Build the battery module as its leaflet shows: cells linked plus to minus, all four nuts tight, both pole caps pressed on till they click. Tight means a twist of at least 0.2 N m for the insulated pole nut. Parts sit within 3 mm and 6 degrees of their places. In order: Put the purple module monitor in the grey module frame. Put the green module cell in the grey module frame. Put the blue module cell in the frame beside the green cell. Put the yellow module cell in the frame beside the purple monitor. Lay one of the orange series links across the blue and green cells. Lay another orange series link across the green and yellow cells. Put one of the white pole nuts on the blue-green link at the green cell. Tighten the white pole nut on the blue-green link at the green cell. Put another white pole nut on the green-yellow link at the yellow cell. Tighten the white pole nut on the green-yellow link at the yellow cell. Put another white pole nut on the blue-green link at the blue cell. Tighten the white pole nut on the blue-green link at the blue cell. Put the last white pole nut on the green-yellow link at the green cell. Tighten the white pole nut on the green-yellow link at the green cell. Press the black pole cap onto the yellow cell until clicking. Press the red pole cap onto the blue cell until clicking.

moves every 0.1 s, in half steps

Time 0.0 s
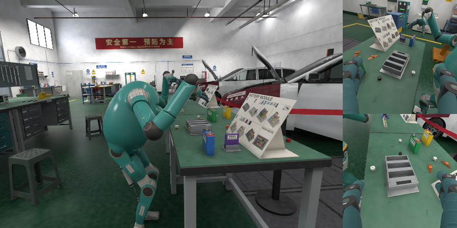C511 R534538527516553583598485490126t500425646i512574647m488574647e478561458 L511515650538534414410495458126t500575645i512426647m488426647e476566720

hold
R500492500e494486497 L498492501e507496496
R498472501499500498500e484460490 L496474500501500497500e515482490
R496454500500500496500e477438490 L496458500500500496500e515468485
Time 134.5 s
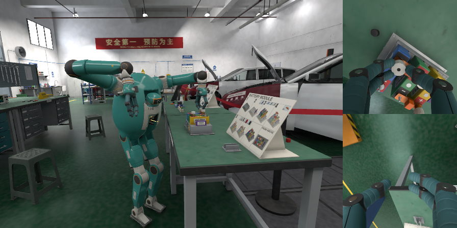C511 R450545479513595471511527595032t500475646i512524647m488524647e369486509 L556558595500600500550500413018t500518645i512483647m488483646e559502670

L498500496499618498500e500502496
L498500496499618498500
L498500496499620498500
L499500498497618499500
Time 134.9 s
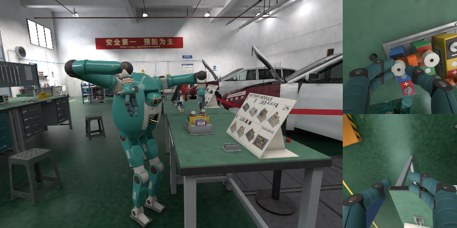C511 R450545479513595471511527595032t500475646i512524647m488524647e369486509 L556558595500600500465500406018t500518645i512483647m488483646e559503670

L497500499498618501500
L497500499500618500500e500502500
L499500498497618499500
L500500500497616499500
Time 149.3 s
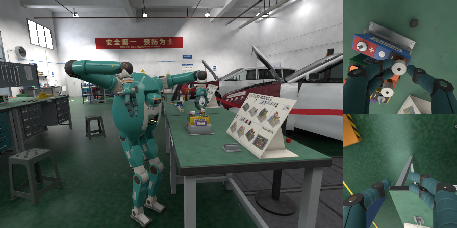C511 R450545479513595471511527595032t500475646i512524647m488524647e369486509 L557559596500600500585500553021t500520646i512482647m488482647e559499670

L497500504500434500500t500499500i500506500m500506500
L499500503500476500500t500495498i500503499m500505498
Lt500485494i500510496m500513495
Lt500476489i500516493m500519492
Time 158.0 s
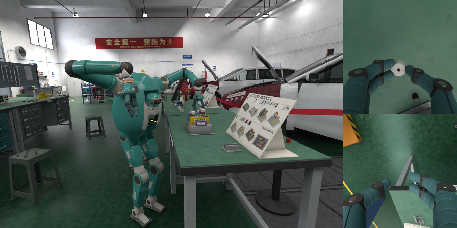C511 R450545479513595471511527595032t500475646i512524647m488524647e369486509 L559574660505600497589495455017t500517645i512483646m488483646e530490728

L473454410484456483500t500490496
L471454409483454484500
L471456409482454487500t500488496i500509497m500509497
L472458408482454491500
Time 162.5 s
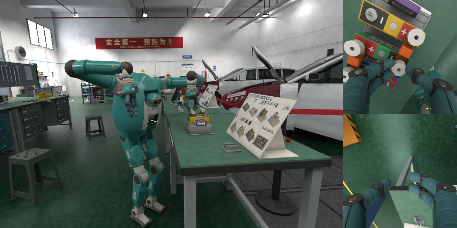C511 R450545479513595471511527595032t500475646i512524647m488524647e369486509 L536559579500600500407500463017t500518645i512484646m488483646e557512649

L499502503499618498500t500488496
L499500503499618498500
L500500504500616500500
L502502504500616500500e501496506
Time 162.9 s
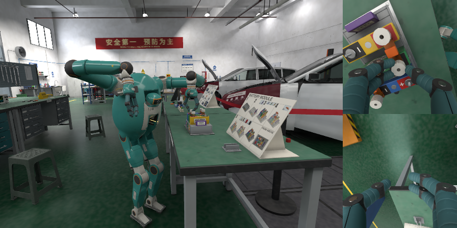C511 R450545478513595471511527595032t500475646i512524647m488524647e369486509 L536559579500600500413500549017t500517645i512483646m488483646e557513650

L502502504500616500500
L504500503500616500500t500492497i500506498m500506498
L504500503500616500500t500497499i500502499m500502499
L503498501500600500500t500501500i500499500m500499500
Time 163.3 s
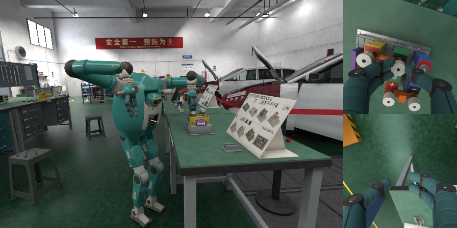C511 R450545479513595471511527595032t500475646i512524647m488524647e369486509 L536559580500600500482500598018t500517645i512482646m488482646e557513650

L503496501500520500500t500502500i500498500m500498500
L500496500500432500500t500504500i500498500m500497500
L497498499500392500500m500498500
L497500499500384500500m500499500
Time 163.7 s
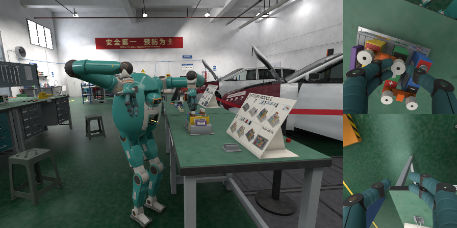C511 R450545479513595471511527595032t500475646i512524647m488524647e369486509 L536558580500600500456500590024t500521645i512480646m488479646e557512650

L499500498500382500500m500501500
L499500498501384502500
L498500496501384502500t500501500
L498500496500384500500i500499500m500499500
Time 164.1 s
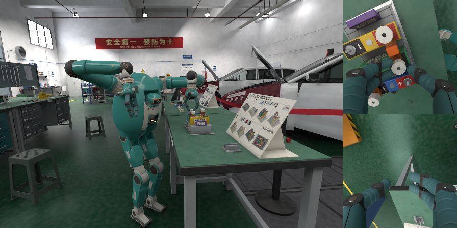C511 R450545479513595471511527595032t500475646i512524647m488524647e369486509 L536558579500600500403500523025t500522645i512480646m488480646e557512650

L499500498500382500500t500501500
L502500499500382500500t500501500
L502500499503384501500i500499500
L501500497503384501500
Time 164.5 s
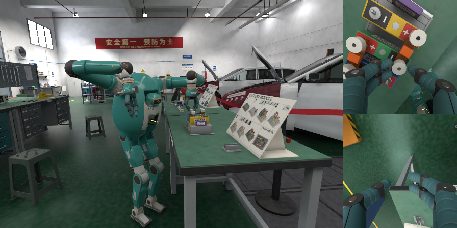C511 R450545479513595471511527595032t500475646i512524647m488524647e369486509 L536558579500600500421500438027t500523645i512479646m488479646e557511649

L501500497500384500500
L502500499500384500500
L503500501500384500500
L504500500502382499500
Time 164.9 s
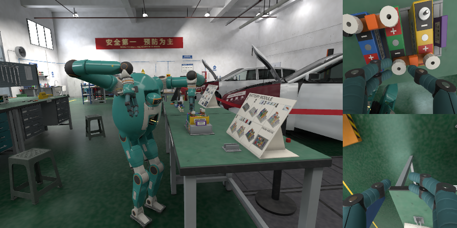C511 R450545479513595471511527595032t500475646i512524647m488524647e369486509 L536558579500600499497499400027t500523645i512478646m488479646e557511649

L503500501503382501500
L500500500501384502500
L503500501500384500500
L503500501500384500500
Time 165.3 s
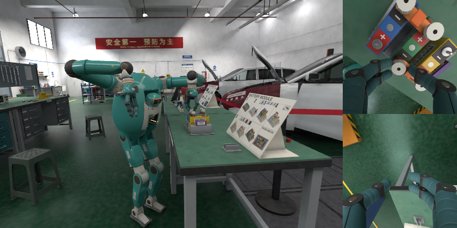C511 R450545479513595471511527595032t500475646i512524647m488524647e369486509 L537558579500600500576500435027t500523645i512478646m488479646e557510650

L501500502500382500500
L499500503503384501500
L499502503503384501500
L499502503500384500500t500496500i500504500m500503501
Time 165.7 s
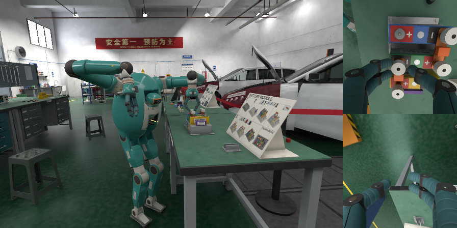C511 R450545479513595471511527595032t500475646i512524647m488524647e369486509 L537558579500600500598500517027t500523645i512478646m488479646e557510650

L499502503500382500500t500495500e502490504
L499500503501400502500i500505500m500504500
L500500500500482500500t500498499i500502499m500502499
L502498499499570498500t500494497i500505498m500506497
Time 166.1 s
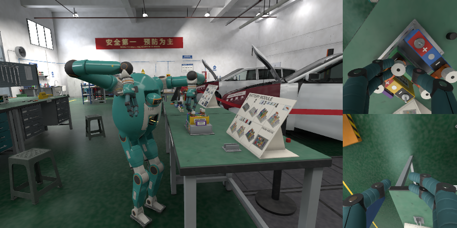C511 R450545479513595471511527595032t500475646i512524647m488524647e369486509 L537558580500600500573500568021t500519645i512482647m488481647e558508651

L501500497500610500500t500489496i500508497m500509497
L501500497500616500500t500488496i500510497m500509497
L501500497500616500500t500487494i500511496m500510496
L499500498500616500500t500487495m500510497
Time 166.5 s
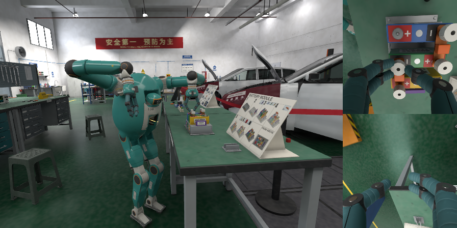C511 R450545479513595471511527595032t500475646i512524647m488524647e369486509 L537559579500600500599500490017t500517644i512483646m488482646e557510650

L499500498498618501500i500512496m500511497
L499500498498618501500
L497500499499618498500i500511497m500510497
L497500499499616498500t500488496i500510497
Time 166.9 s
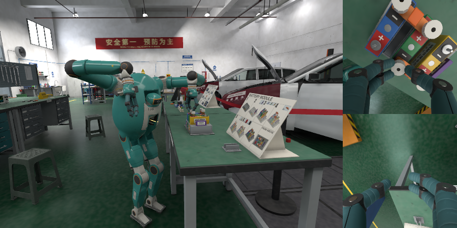C511 R450545479513595471511527595032t500475646i512524647m488524647e369486509 L537559579500600500555500416017t500517644i512483646m488483646e557511649

L498500501498616501500t500489496i500509497m500508497
L498500501498616501500
L498500501499618498500t500490497i500508498m500507498
L498500501499618498500t500491497i500507498m500506498
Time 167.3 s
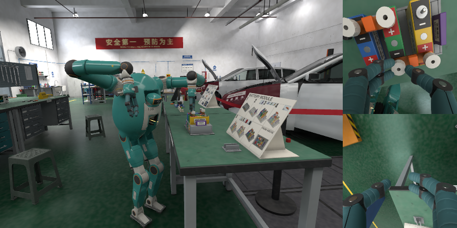C511 R450545479513595471511527595032t500475646i512524647m488524647e369486509 L536559579500600500470500405017t500517645i512483646m488483646e557512649

L498500501500616500500e499496503
L499500503500616500500t500492497m500505498
L499500503498616501500i500506498
L499500503498618501500t500493497m500504499
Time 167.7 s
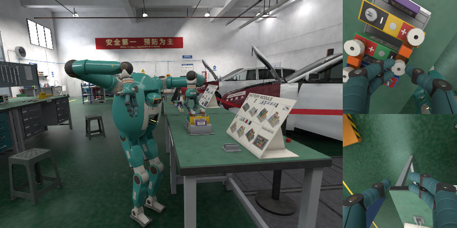C511 R450545479513595471511527595032t500475646i512524647m488524647e369486509 L536559579500600500407500463018t500518645i512483646m488483646e557511649

L499500503500618500500
L500500504499618498500
L502500504498616501500
L502500504500616500500
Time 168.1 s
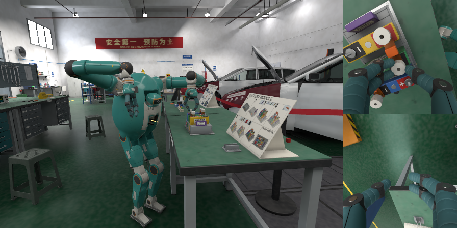C511 R450545478513595471511527595032t500475646i512524647m488524647e369486509 L536559579500600500413500549018t500518645i512483646m488482646e557512650

L502500504499616498500
L503500501500616500500t500494498i500505498
L503500501500618500500t500498500i500502500m500502500
L503500501498610501500t500501500i500499500m500499500
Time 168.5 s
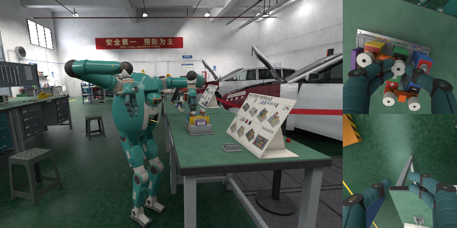C511 R450545479513595471511527595032t500475646i512524647m488524647e369486509 L536559580500600500482500598018t500518645i512482646m488482647e557513650

L503500501500568500500t500502500i500498500m500498500
L500502500500524500500t500503500i500497500m500497500
hold
L500500500t500502500
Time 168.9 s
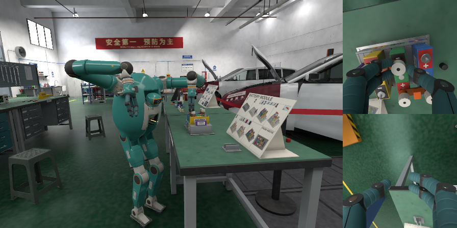C511 R450545479513595471511527595032t500475646i512524647m488524647e369486509 L536559580500600500513500599024t500520645i512479647m488480647e557513650

L500498500500490500500
L500498500500450500500t500502500m500499500
L498498501500406500500i500499500
L497500499502388499500
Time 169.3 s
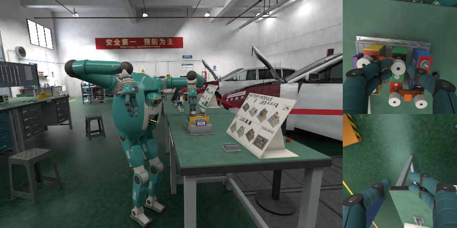C511 R450545479513595471511527595032t500475646i512524647m488524647e369486509 L536558580500600500476500597027t500522645i512479647m488479647e557513650

L497500499503384501500
L499500498500384500500
L499498498500384500500
L499500498500382500500
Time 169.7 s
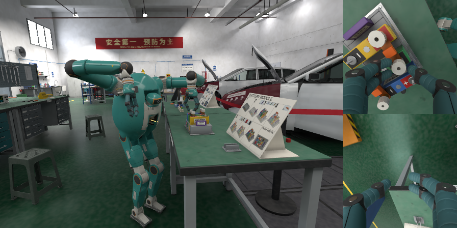C511 R450545479513595471511527595032t500475646i512524647m488524647e369486509 L536558580500600500410500544027t500523645i512478647m488478647e557512650

L498500496500382500500
L498500496500384500500e501490497
L501500497501384502500
L502500499501382502500
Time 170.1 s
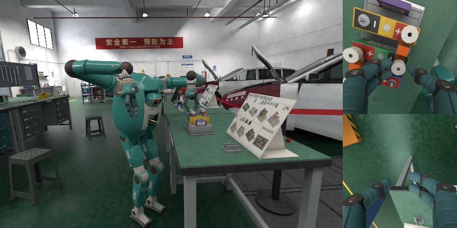C511 R450545479513595471511527596032t500475646i512524647m488524647e369486509 L536559579500600500410500457028t500523645i512478647m488478647e557511649

L502498499500384500500
L502500499502384499500
L504500498502384499500
L502500499500384500500
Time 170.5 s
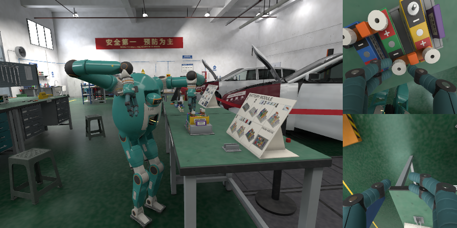C511 R450545479513595471511527595032t500475646i512524647m488524647e369486509 L536558579500600500476500403028t500523645i512478647m488478647e557510649

L502500499500384500500
L503500501501384502500
L503500501501382502500
L501502502503384501500
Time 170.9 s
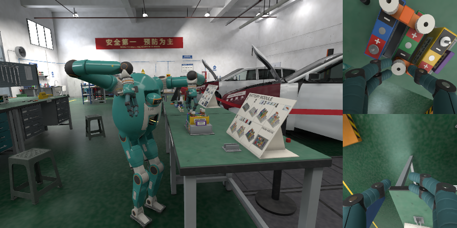C511 R450545479513595471511527595032t500475646i512524647m488524647e369486509 L537558579500600500560500420028t500523645i512478647m488478647e557510650

L501500502502384499500
L501500502500382500500
L501500502500384500500
L500502504501384502500
